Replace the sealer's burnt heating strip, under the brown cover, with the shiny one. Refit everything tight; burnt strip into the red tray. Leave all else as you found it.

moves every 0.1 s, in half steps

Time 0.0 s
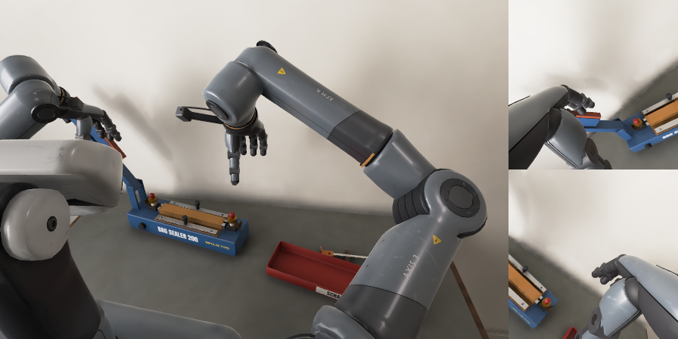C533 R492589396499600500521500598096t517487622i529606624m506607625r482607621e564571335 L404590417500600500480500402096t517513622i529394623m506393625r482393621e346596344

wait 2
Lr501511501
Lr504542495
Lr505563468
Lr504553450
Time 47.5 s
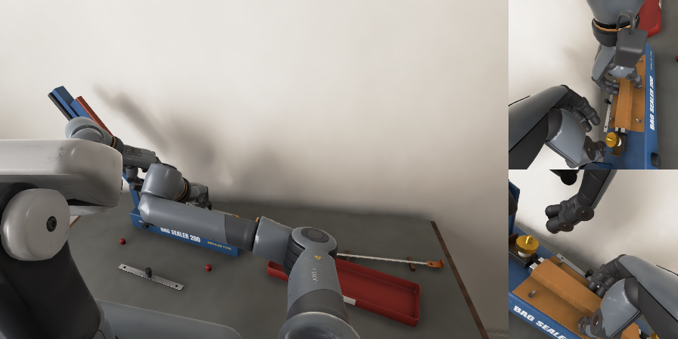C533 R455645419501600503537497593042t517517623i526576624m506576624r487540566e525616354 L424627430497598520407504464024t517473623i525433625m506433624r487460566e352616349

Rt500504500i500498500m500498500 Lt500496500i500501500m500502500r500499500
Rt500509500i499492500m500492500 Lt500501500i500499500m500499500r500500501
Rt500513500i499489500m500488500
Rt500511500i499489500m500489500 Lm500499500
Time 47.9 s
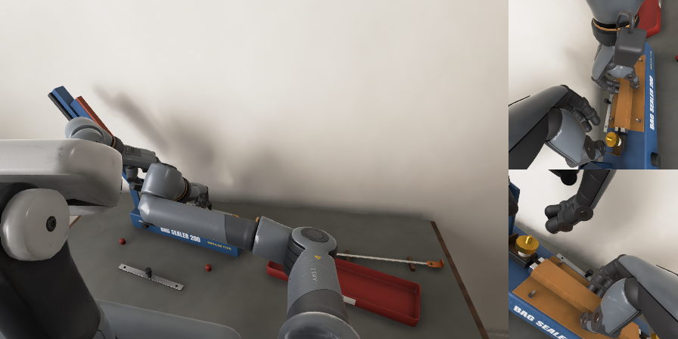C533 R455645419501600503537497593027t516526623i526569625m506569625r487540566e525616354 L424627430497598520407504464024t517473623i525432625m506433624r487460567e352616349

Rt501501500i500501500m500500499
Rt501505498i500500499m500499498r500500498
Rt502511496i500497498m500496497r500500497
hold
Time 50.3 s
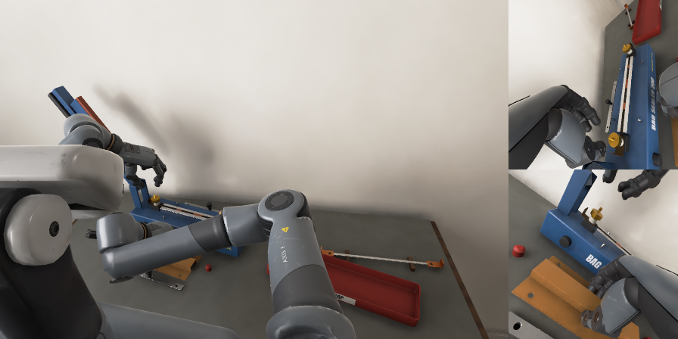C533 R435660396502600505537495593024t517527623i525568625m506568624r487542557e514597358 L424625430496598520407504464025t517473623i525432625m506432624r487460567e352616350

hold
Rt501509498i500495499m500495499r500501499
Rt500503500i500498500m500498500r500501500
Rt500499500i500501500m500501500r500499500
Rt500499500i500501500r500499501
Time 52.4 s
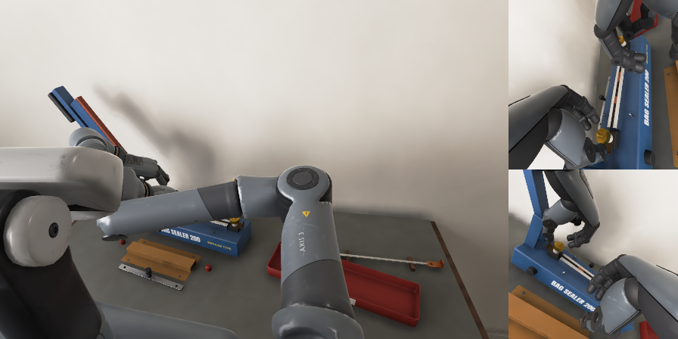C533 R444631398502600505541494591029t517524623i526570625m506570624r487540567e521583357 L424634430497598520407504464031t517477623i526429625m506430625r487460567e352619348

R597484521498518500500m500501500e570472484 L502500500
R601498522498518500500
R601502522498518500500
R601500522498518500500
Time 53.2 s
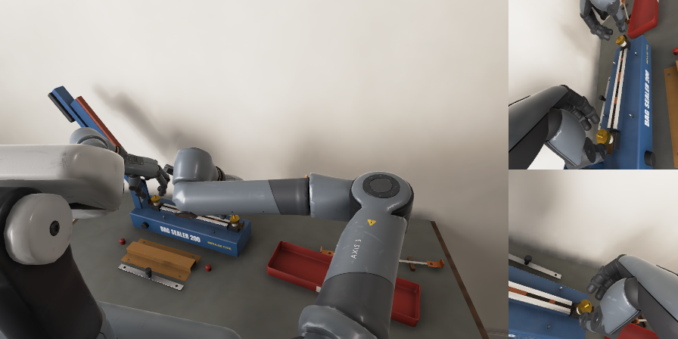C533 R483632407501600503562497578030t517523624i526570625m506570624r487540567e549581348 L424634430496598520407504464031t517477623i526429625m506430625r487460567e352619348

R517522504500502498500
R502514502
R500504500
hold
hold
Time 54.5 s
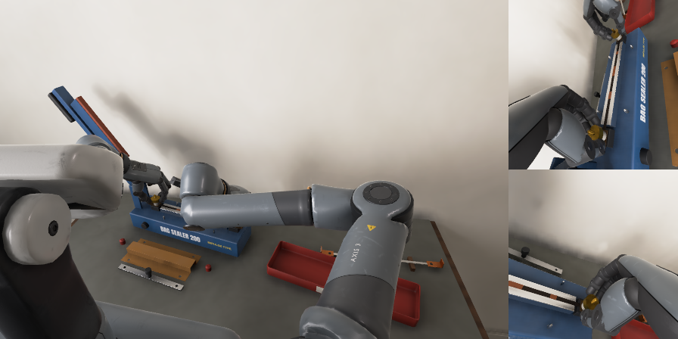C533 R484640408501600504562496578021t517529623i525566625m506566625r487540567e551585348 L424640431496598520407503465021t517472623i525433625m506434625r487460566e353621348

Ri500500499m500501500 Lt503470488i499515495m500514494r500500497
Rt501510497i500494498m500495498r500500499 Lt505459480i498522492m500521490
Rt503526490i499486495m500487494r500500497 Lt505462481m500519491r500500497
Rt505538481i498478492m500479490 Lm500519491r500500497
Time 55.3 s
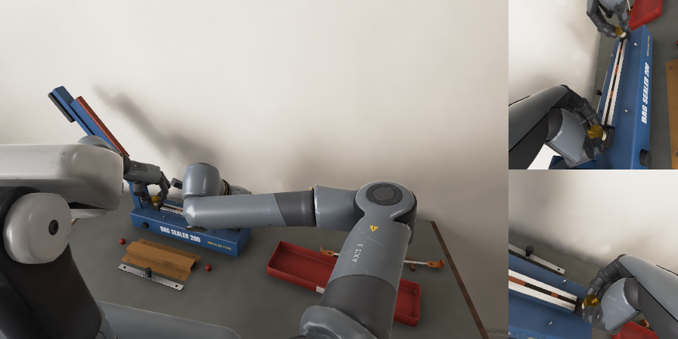C533 R484640408501600503553497585015t516532623i525563624m506563624r487540562e554585346 L424640431493598519411503454016t516468622i525435624m506437624r487460560e352621347

R503500497502406502500r500500497 L506500499502406502500t506471488i499516495m500514494e507510505
R503500497502396502500 L504502501502396502500r500499498
R504500499502396502500r500501497e562494437 L505502503502398502500t506468485i498519493m500516492r500499499
R502500500502408502500 L505502503502410502500t506464482i498521492m500518491r500499499
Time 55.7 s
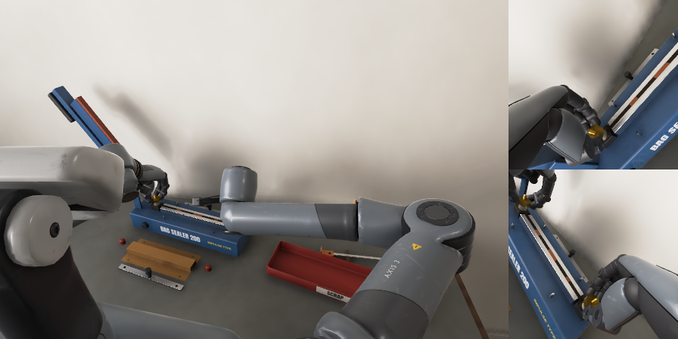C533 R485640407498600504484496599014t516533623i525564624m506563624r487541559e568584334 L425640431481598511463503407016t517468622i525435624m506437624r487458557e357623351

R502498500502444502500 L503500503500444502500t506462481i498522491m500518491r500499499
Rt505530487i499483494m500484493 L500500502500478502500t505471487i499517494m500514494
Rt501511497i500494498m500494498 Lt502489497i500505499m500505498
R498500500500500500500t500499500i500501500m500501500r500500501 Lt501500500i500499500m500499500r500501501
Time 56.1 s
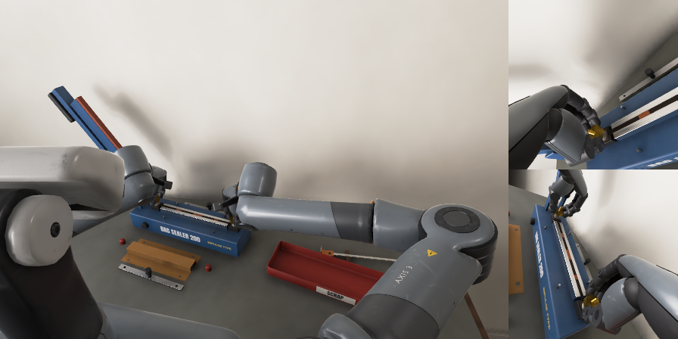C533 R485640407496600504460494592015t516532623i525564625m506564625r487541557e571584331 L425640431479597507488504401016t516469623i525435624m506437624r486457556e361625356

Rt500499500i500501500 Lt500501500i500498500m500499500
R500500500t500499500i500502500m500502500 Lt500501500i500498500m500498500
Rt500499500i500502500m500502500 Lt500501500i500498500m500498500
Rt500497500i500504500m500504500 Lt500502500i500498500m500497500
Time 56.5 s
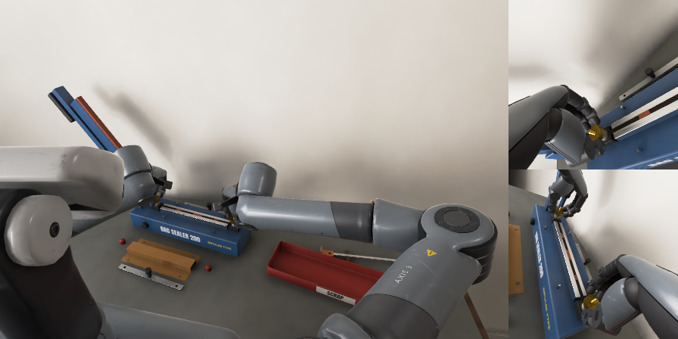C533 R485640407496600504460494592021t516529623i525567625m506567625r487541558e571584331 L425640431478597507488504401022t516471623i525432624m506434624r487458557e361625356

Rt500497499m500504499 Lt500502499m500498500
Rt500497499i500501500m500502499 Li500501500
Rt500497500m500499500r500499504 Lt500502500i500501500r500501503
R500500500500504500500m500499501r500499506 L500500500498504500500t500502501i500500501m500499500r500501505
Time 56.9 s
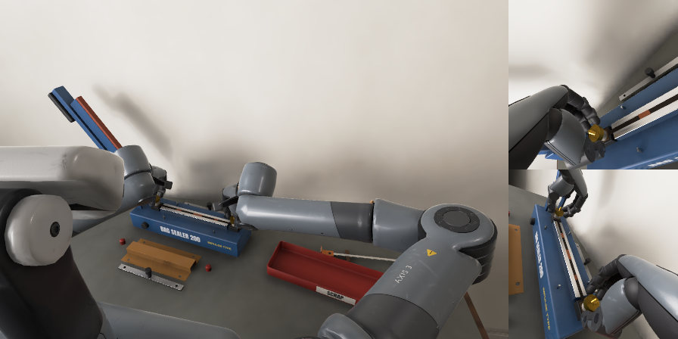C533 R485640407496600504461494592027t516526623i526569625m506569624r487541560e571584331 L425640431478597507487504401025t516474622i525432624m506433624r487459559e361625356

R500498500498520498500 L502500500495526505500i500499500r500501506
R498498500496540499500t501499501r500500505 L502500500490548508500t501501501r500500506
R497498503494554499500 L500498500486562511500
R498498502494558499500 L498498500484566512500m500499500r500500503
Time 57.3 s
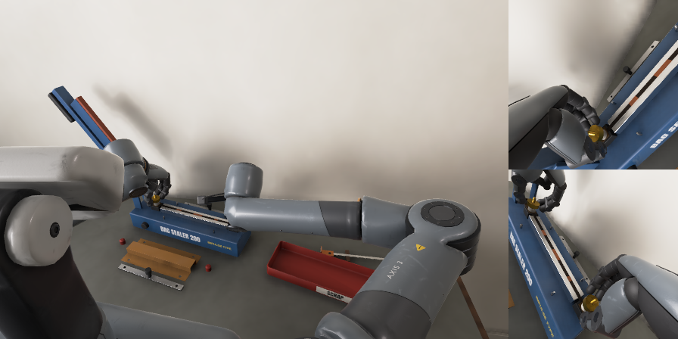C533 R484640408497600501491498600028t517524624i525569625m506569625r487540566e568584334 L425640431474596507453493412027t517475623i526431624m506432624r487460566e359622355

R500498502494556499500e466492532 L502498500486564511500
R501498504496550499500 L502498498488558509500
R503498514498530498500 L497498486493536506500
R507500521 L487498480
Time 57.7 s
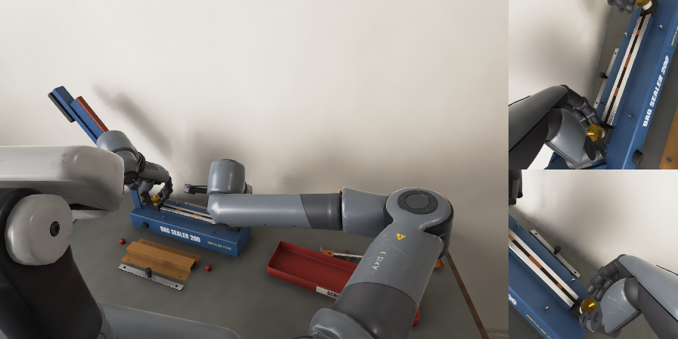C533 R485639410498600499520501598031t517522624i525569625m506569625r487540566e562583340 L425640430471595510427484433029t517475624i526430625m506429625r487460567e357618354

R524498515 L476498495
R541496501t500505499 L473498518m500504500
R532496470t499508499 L497500540i499506499m500506499
R505498448 L526504543i499509499
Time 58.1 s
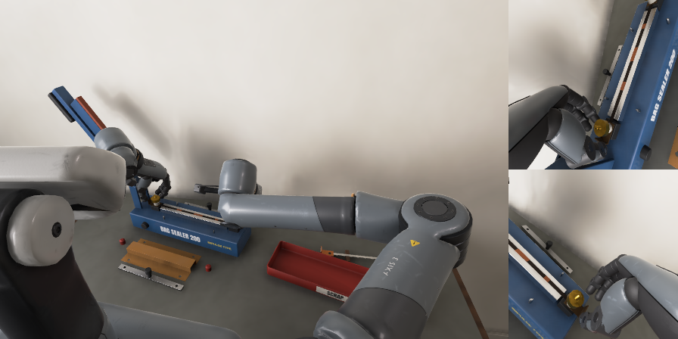C533 R491639406498600499520501598028t517525624i525569625m506569625r487540566e566583337 L423639435471595509427484434028t517475624i526430625m506431625r487460567e357618355

R472502467t500502500e491494506 L534506513m500501500
R451504499t500499500e466496532 L530504479i500501500m500499500
R430506508t500499500e454502543 L533504466i500499500m500499500
R431508505e450508542 L532506462t505492499
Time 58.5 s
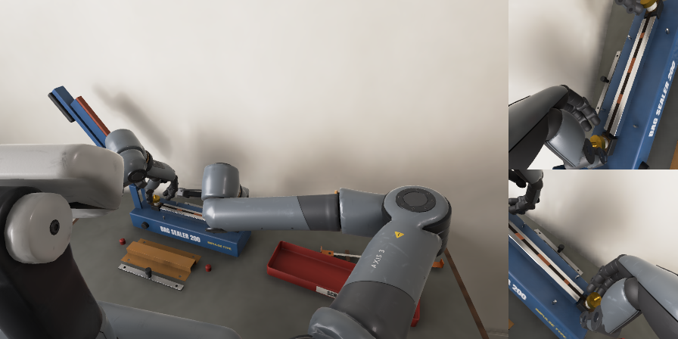C533 R481639406499600500520501598032t517525623i526570625m506576627r487540566e561583341 L430640431471595509427484433035t515483624i525432624m506431624r487460567e360619358

R465504526i500495499e469504525 L505502452t505490499
R509502547i500499500m500492497 L470498447500500500500t502493499
R534498531m500497499 L461494480t500499500
R544496502i500501500m500499500 L466494522t499501500
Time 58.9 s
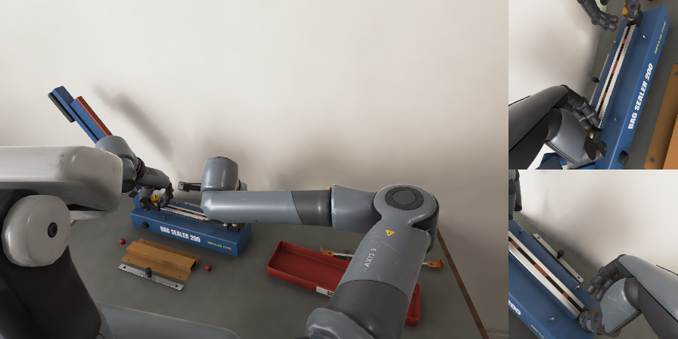C533 R482639411498600499519501598028t519524624i525569625m506568624r487540566e558584343 L426640425472595510426485434029t518474623i525431624m506426625r487460567e355619352

R552496492m500501500 L463496545
R554496494m500501500 L462498548m500509498
R533496472t497507499 L494502546t500501500i500501500m500511498
R501498449e521490477 L522506544i499506500
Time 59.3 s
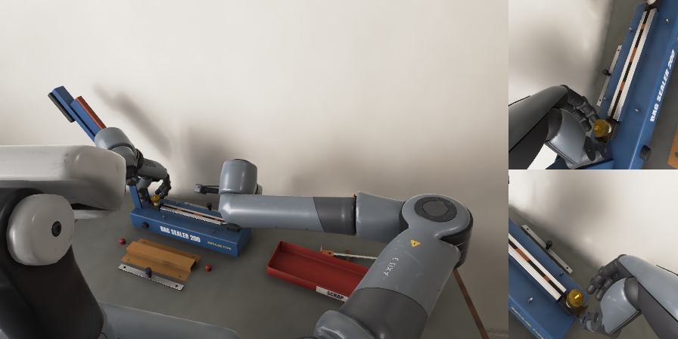C533 R491639406498600499520501598028t517524623i526569624m506569624r487540566e566583336 L423640434471595509427484434028t517475623i526430625m506432624r487460567e357618355

R470500466e491492506 L534504513m500501500
R451502499t501500500e468500532 L530502479i500501500m500498500
R432506507t501500500e454502543 L533504466
R432506507i499492499 L534504461t505492500
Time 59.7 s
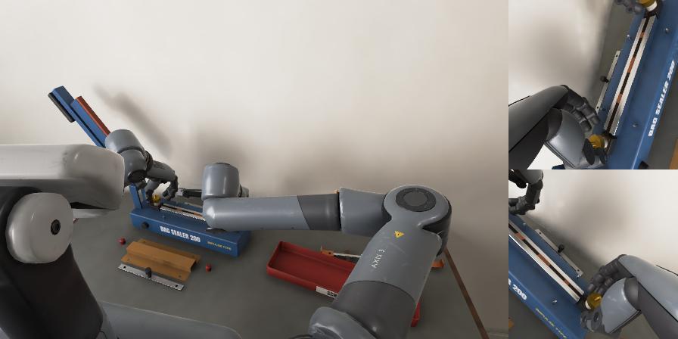C533 R481639406498600500520501598032t517525623i526571625m506576626r487540566e561583341 L430640431471595509427484433035t515482624i525431625m506431624r487460567e360619357

R465504526m500494499 L505502452t505490500m500499501
R511502547i500499500m500492498 L472498449
R536498531 L461494482t500499500
R544496502i500501500m500499500 L466494524t499501500
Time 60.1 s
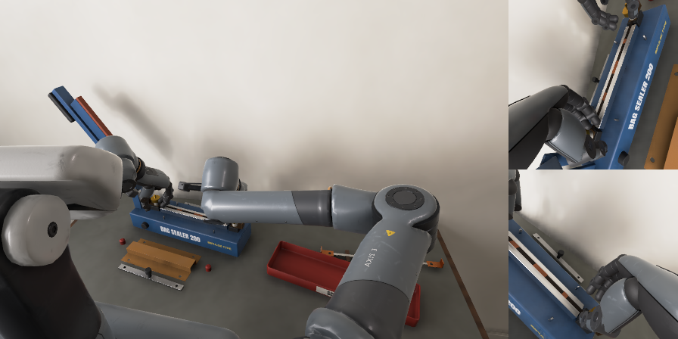C533 R482639411498600499519501598028t520524624i525568625m506568624r487540566e558584343 L426640425472595510426485434029t518474624i525431625m506426626r487460567e355619352

R550496493m500501500 L463494545m500503499
R552496496t496502499 L461498546t499501500m500509498
R533496472t496507499m500501500 L492502545m500510497
R502498446e519490477 L522506544
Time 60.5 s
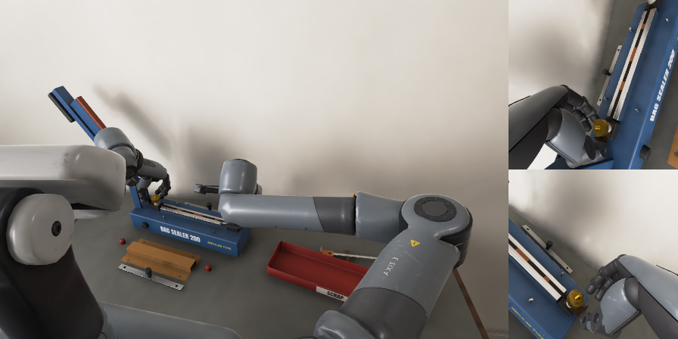C533 R491639406498600499520501598028t516524623i526569624m506569624r487540566e566584337 L423640434471595509427484434028t517475624i526430625m506432624r487460567e357618355

R470500466e491492506 L534504513i500504499m500501500
R451504499t501500500e466498532 L530502479i500501500m500498501
R432506507 L535504465
R432506507i499492499 L534504461t505493499i500499500
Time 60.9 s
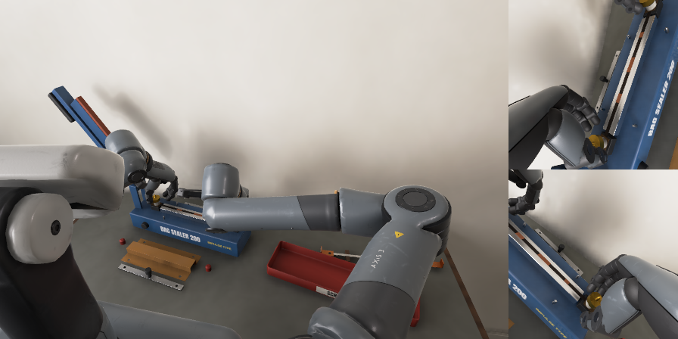C533 R481639406499600500520501598032t517525623i526571625m506576626r487540566e561583341 L430641431471595509427484433035t514482624i525431625m506431625r487460567e360619357

R465504526m500494499 L506500454t505490499
R509502547i500499500m500492498 L472496449
R536498531i500501500 L463494482t500499500
R544496502m500499500 L466496522t499501500
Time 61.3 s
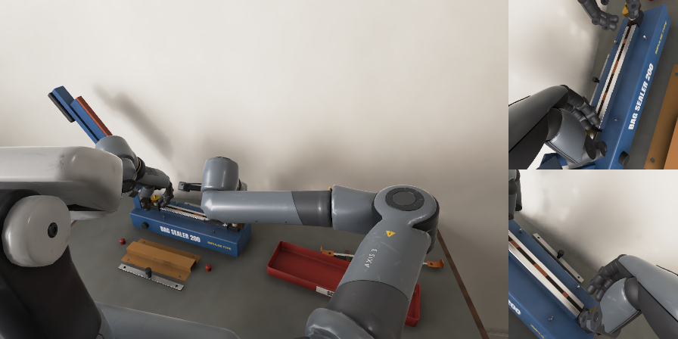C533 R482640411498600499519501598028t519524624i525569624m506568624r487540566e558584343 L426640425472595510426485434029t518474623i526431624m506426625r487460567e356619352

R550496493m500501500e534490470 L461496544
R554496496t496502500m500501501 L462498548m500508498
R533494472t496507499 L494502546m500511497
R500496447 L524506544i499507499
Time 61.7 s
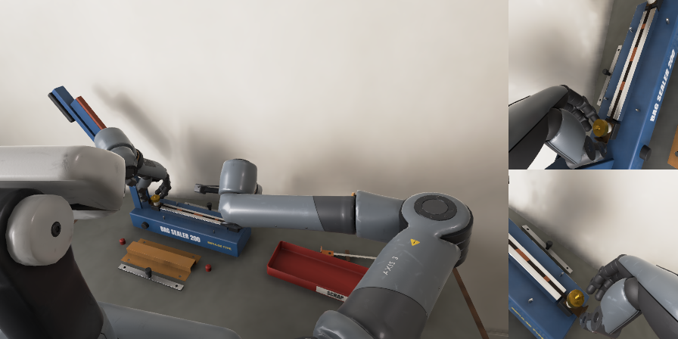C533 R491639406498600499520501598028t516524624i526569624m506569625r487540566e566583336 L423640434471595509427484434028t517475623i526429625m506432624r487460567e357618355

R470502466t499502500 L534504513m500501500
R455504502t501500500 L524502480i500501500m500498501
R463504517 L506500472
R484502518i499493499 L489498478t505493500
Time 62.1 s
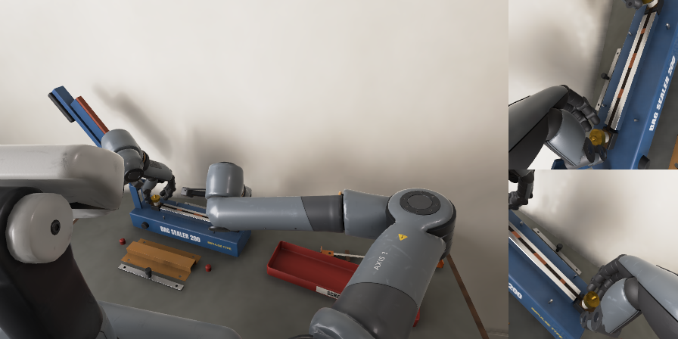C533 R484639407498600499520501598029t517525623i526571625m506569625r487540566e562583340 L426640432471595509427484433030t516478624i526431624m506431624r487460567e359619356

R501500514500500500500i499494499 L489496488t504494499
Ri500498500 Lt501498500
Ri500501500 Lt499500500
hold
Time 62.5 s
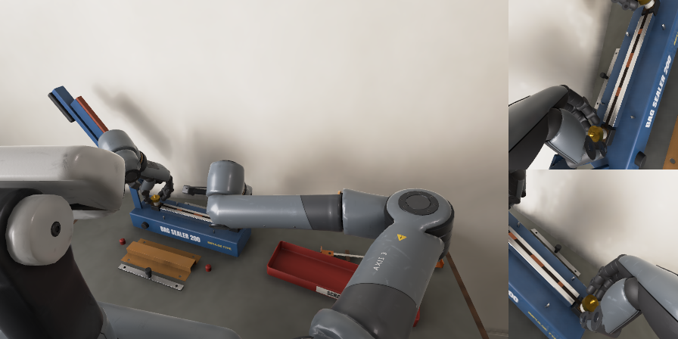C533 R485639408498600499520501598027t517525623i525568624m506569625r487540566e562584340 L425640431471595509427484433027t517475624i526431624m506431624r487460567e358619355

Lt499501500
hold
hold
R498500500 L500500500500498498500
R499500506 L496500493
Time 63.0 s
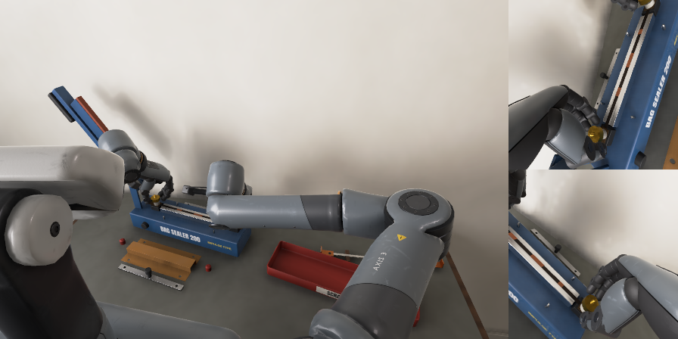C533 R485639408498600499520501598028t517525623i526569624m506569625r487540566e562584340 L425640431471595509427484433028t517475624i526431624m506431624r487460567e358619355

R502500518 L491500479
R517498519e500492498 L482498486
R535496511500500500500 L471496509
R540494487 L482498531m500506499
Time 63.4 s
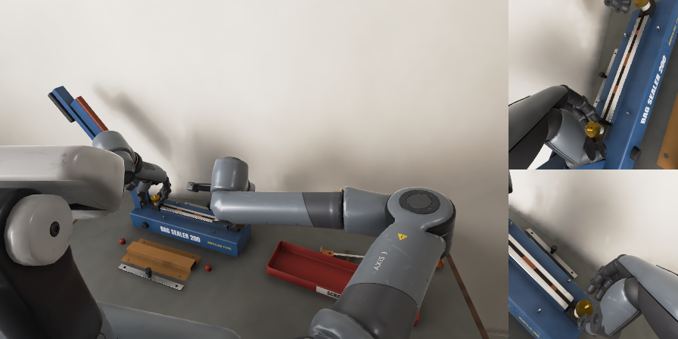C533 R488639410498600499520501598034t517519624i526569624m506569625r487540566e563583339 L423639430472596509427485433033t517475624i526424625m506427625r487460567e356618353

R520494454t500508499 L514502544i499508499m500506499
R487500452 L533504527i499509499m500502500
R460504485t500501500 L532502495i500502500m500499500
R440506505t500499500 L531504473m500499500
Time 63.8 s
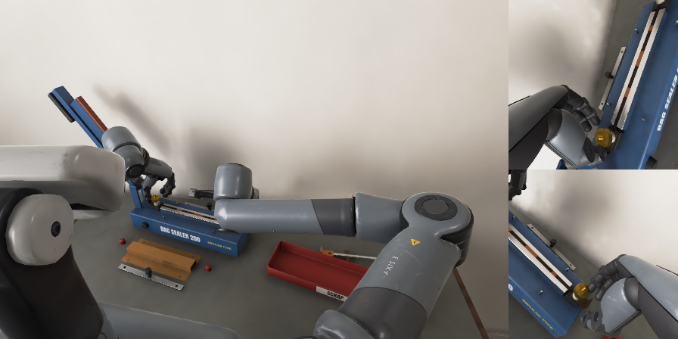C533 R488638405499600500521500598029t517526623i526574625m506569625r487540566e565583337 L426640435471595509428484433032t513481624i525433624m506432625r487460567e360619357

R425508505i499494500e449500544 L537506465t504494499i500498500
R448506514i499492499m500498499 L521504458t505490499
R488504540498498500500i500497500m500491498 L486496446t504489499
R524500544i500501500m500494498 L463494461t501497500
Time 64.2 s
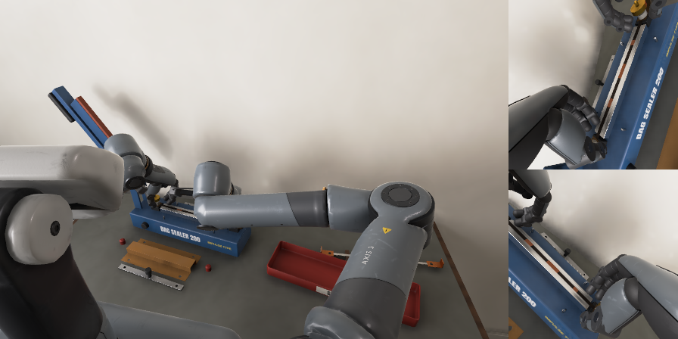C533 R478640409499600499520502598027t517525623i525568624m506570625r487540566e556583344 L429640426471595509428485433027t517474623i526431624m506431625r487460567e358620354

R540496515i500501500m500499499 L464496504t500501500
R548496495i500501500m500501500 L467496536
R554496496 L457496547t499502500
R546496484t496505499 L475500545m500510498
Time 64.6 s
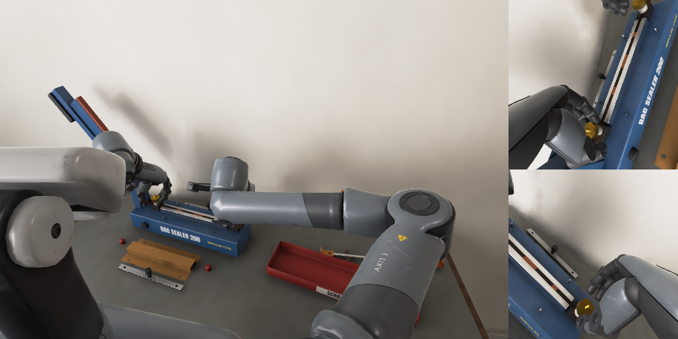C533 R488639410498600499520502598034t518519624i526569624m506569624r487540566e563584339 L423639429472596509427485434033t517475623i526426625m506425626r487460567e356619353

R519496455t497507499e530486469 L509504549m500509498
R485498452t499503500e508490490 L531506530i499507499m500503499
R460502485t500501500e478500521 L532502495i500502500m500499500
R440506507e460506540 L531502473
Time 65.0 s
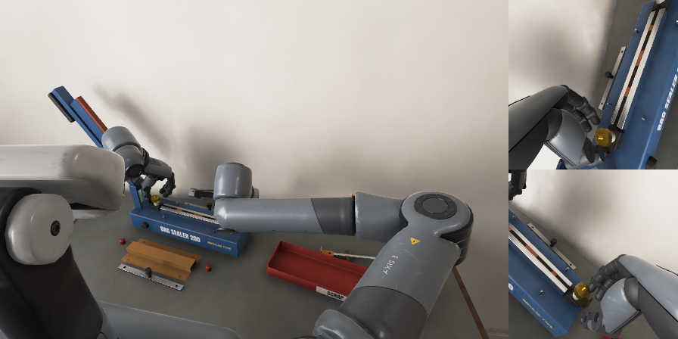C533 R488639404499600499521501598030t516525623i526575625m506569624r487540566e565582337 L426640435471595509428484433032t514481624i525432624m506433624r487460567e360619357

R425508505t501499500i499494499e450504544 L537504465t504494500
R448506514i499492499m500498500 L523502458t505490499
R486504540i500498500m500491498 L486498448t503491499
R526498543 L463496463t500498500
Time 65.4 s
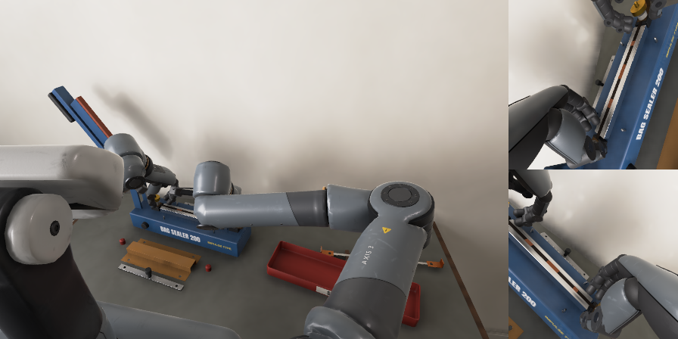C533 R478640409499600498520502598028t517525623i525568624m506570625r487540566e556583344 L429640426471595509428485433026t518474623i525431625m506431624r487460567e358620354

R540496515i500501500m500499500 L464496504t499501500
R548496495 L465496535
R554498496 L459496544m500507499
R544496484t498507499 L479500542t500501500m500511498
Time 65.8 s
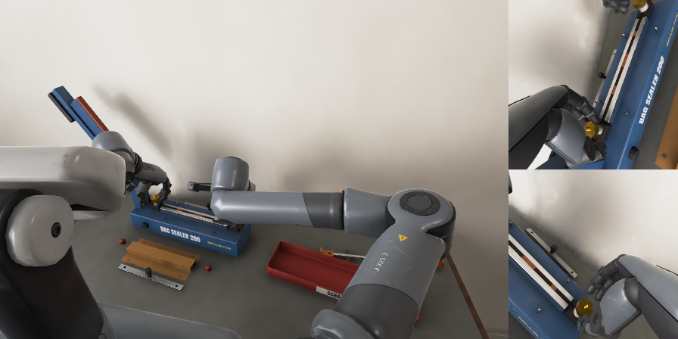C533 R489639411498600499520502598032t517520624i526569624m506569625r487540566e563584339 L423639430472596509427485434033t517475623i526426625m506425626r487460567e356619353

R516494453t499506499e526490472 L513502546m500509498
R485498450t499503500e508490490 L533504527i499507499m500502499
R460502485t500500501e478498521 L534502494i500502500m500499500
R440508507e458504540 L517502476i500499500
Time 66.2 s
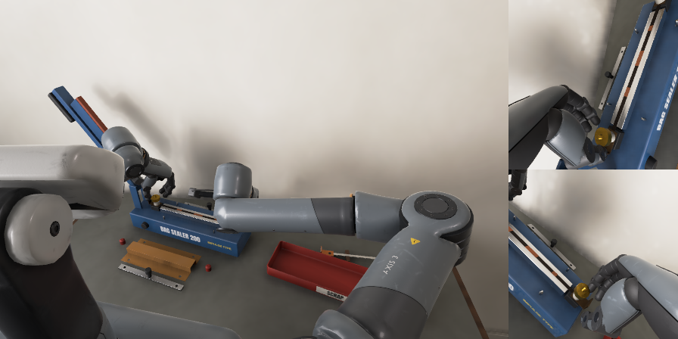C533 R488638404498600499520501598030t516526623i526575625m506569625r487540566e564582338 L426640435471595509428484433032t514481624i525432625m506433624r487460567e360619357

R427510504t501499500i499493499e449504544 L495502477t503494500i500499500m500498501
R448508514i499493499 L483498487t502492499
R488506538i500498500m500492498 Lt501496500
R526500543m500495499 L499498496t500499500
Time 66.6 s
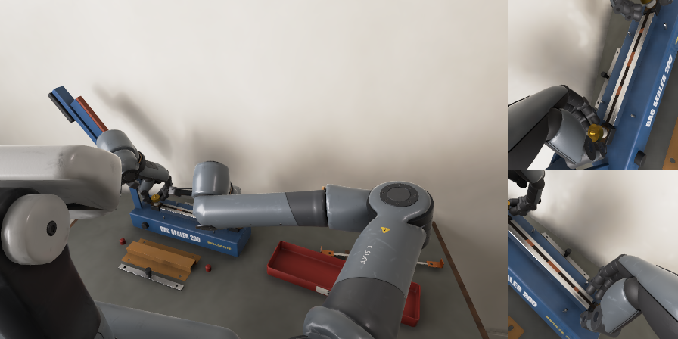C533 R478640409499600499519502598027t517525624i525568624m506569625r487540566e556583344 L425640431472596509428485433027t517474623i526431625m506431625r487460567e358619355

R545496519i500501500m500499499 Lt500501500
R537496490i500501500m500501500 L502500500
R517496476t498502500
R501498479t498505499
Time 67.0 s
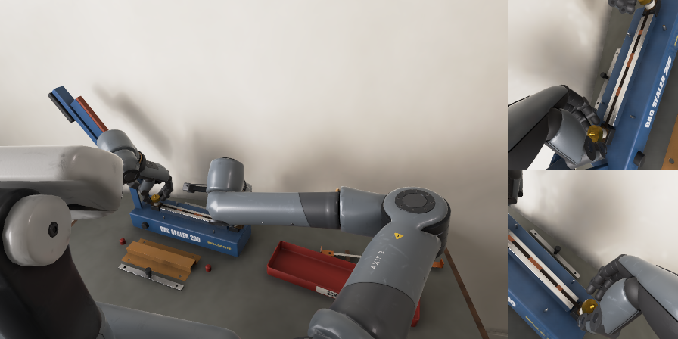C533 R485639409498600499519502598030t517522624i526569624m506569624r487540566e561583341 L425640431472595509428485433028t517475623i526431625m506431625r487460567e358619355

R498500490
Rt500501500
hold
hold
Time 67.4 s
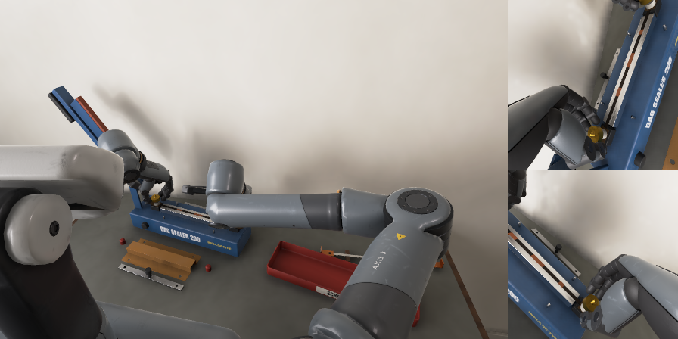C533 R485639408499600499520502598028t517525624i526569624m506569624r487540566e561583340 L425640431472595509428485433028t517475623i526431625m506431625r487460567e358619355

R500500498502492500500 L498498498500500492500
R500500498504482499500 L496498499500498484500
R500498498506476499500 L494496499501496475500
R499498496506474501500 L496494499500496473500
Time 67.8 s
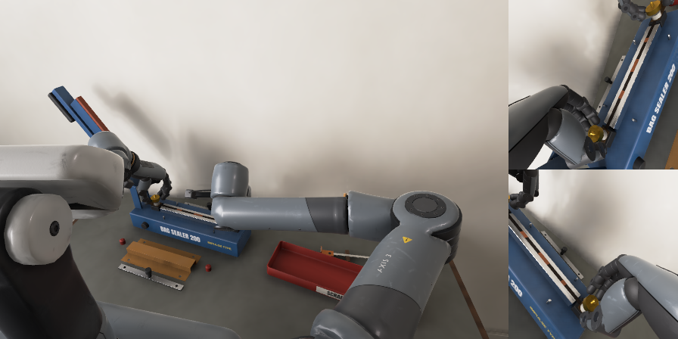C533 R484639408499600502506498600028t517525624i526569624m506569624r487540566e564584339 L425639431485598509427495431028t517475623i526431625m506431625r487460567e356621352

R499500496504476501500e518494482 L496496499501496475500
R502500498504480499500 L496498499500496480500
R500498500502488500500 L496500499499498488500
L498500500
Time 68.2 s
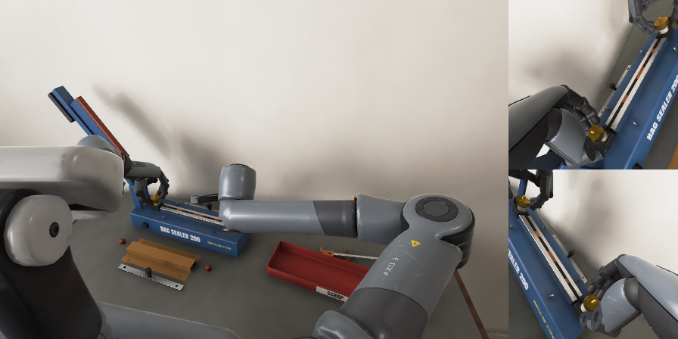C533 R484639407499600504494496600028t517525624i526569624m506569624r487540566e566583336 L424639431497600509429504430028t517475623i526431625m506431625r487460567e354624347

hold
Rt500503500i500498500m500498500 Lt500498500i500503500m500503500
Rt500505500i500496500m500496500 Lt500496500i500505500m500506500
Rt500505500m500495500 Lt500496500
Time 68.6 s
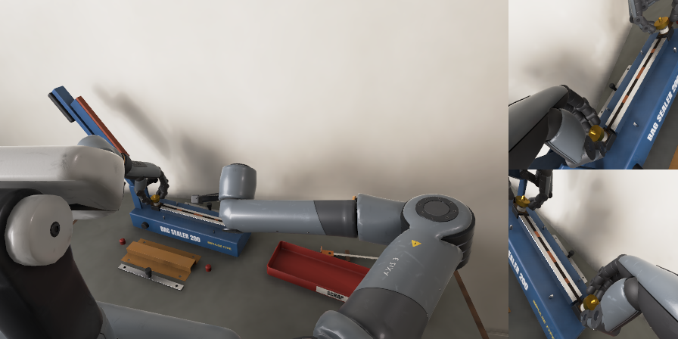C533 R484639407499600504494496600022t517528624i525566624m506567624r487540566e566583336 L425639431496600509429504430023t517473623i525433625m506434625r487460567e354624347

Rt500505500i500496500m500495500 Lt500496500i500500499m500506500
Rt500499500i500496500m500500501 Lt500497500i500499499m500501499
Rt500504499i500499500m500499499 Lt500496500i500499500
Rt501511497i500496499m500495498r500500498 Lt500497499i500503500m500504498
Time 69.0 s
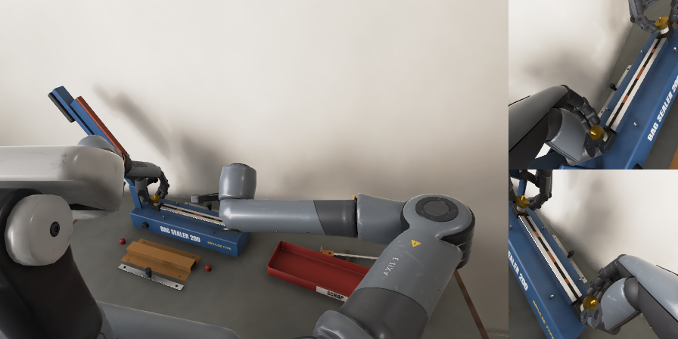C533 R484639407499600504494496600020t517529624i525565625m506566625r487540566e566583336 L424639431496600509429504430020t517470624i525432624m506435625r487460567e354624347

R500500498t502518495i500493498m500492497r500500497 Lt501491497i499507499m500508497r500500498
Rt501513496i500494498m500493497 Lt501484495i499510498m500512496r500500497
Rt501513496i499493498m500492497r500500497 Lm500510497
Rr500500497 Lt501489497i500506499m500507498r500500497
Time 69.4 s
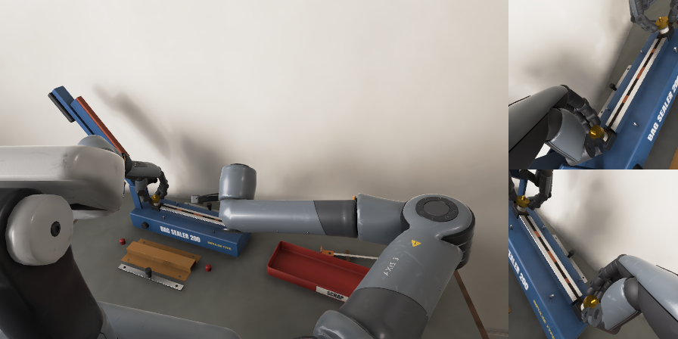C533 R484639407499600504494496600017t517531623i525564624m506565624r487540563e566583336 L425639431496600509429504430017t517469623i525435625m506438625r487460564e354624347

R500498500 L500498498r500500497
R500496500r500500497 L500496498
R500494500 L500494498r500500497
R500492498 L500492498t501488496i499507497m500508496
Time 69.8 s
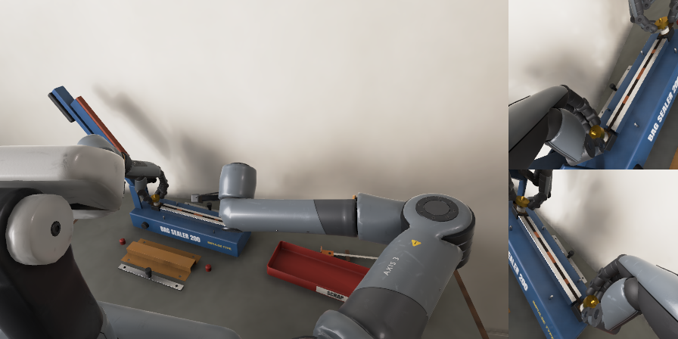C533 R484638408499600504494496600017t517531623i525564624m506565624r487540559e566583336 L425638431496600509429504430017t517469623i525434625m506437625r487460560e354624348

R500492498r500501498 L500494498t500490497i500507498m500507497r500500497
R500492498 L500492500r500499497
R500486500 L500486500t501488496m500508497
R500476500r500501499 L500476498t501489497i500506499m500507498
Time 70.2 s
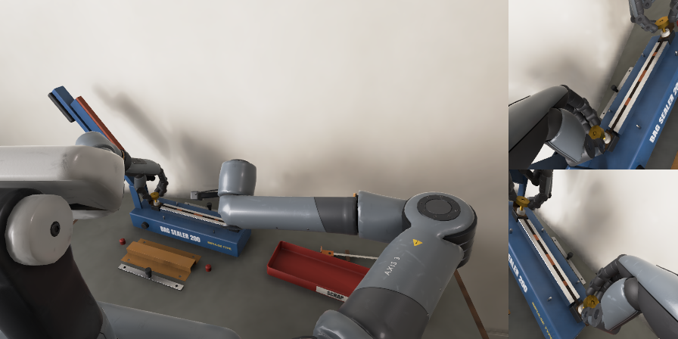C533 R484636407498600504494496600017t517531623i525564624m506565624r487541558e566582335 L425636431496600509429504430017t517469623i525435624m506438625r487459557e354623348

R502464502 L499462496r500499499
R506462507 L494456491r500498499e493476504
R521494528502500500500 L474474465t501487497i499507498m500508497
R538534549 L453498439t500489497i500506498m500507497
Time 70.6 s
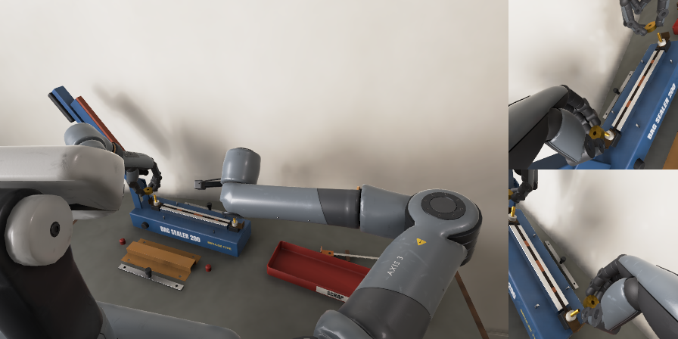C533 R487633412499600504494496600017t517531623i525564624m506565624r487542557e567580335 L421630426497600509429504430017t517470623i525435625m506438625r486457556e351619347

R547558561t501514496r500501499 L444516424t501488497
R547562563502500498500 L442520423t501486496i500507498m500508497
R544570558t501517495i499492498m500491497e498532509 L434522433500500500500t501484495i499508498
R538574549t502518494i499491497m500490496e496532509 L425526449t501483494m500509496
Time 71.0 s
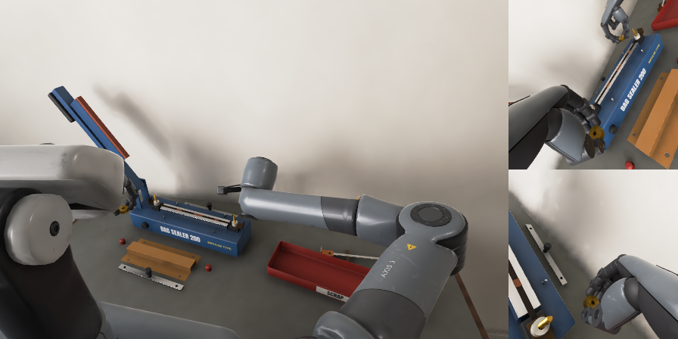C533 R497647425500600504494496600017t517531623i525564624m506565624r486543556e566587337 L408634411497599510429505430017t517469623i525435624m506438625r486457556e342622327

R523576530502500500500e497534507 L422536489
R508572510 L425548523500500498500
R500556502 L445568531t501487496i499507498m500508497
R500534500 L468584522t501489497i500506498m500507497
